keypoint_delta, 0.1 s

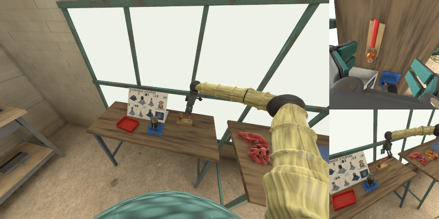R 207 628 734, -11 99 -4, -27 -7 -96, 112. Camera 824, 0 64 76, 100 0 0

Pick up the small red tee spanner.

R514512507512496506519506503
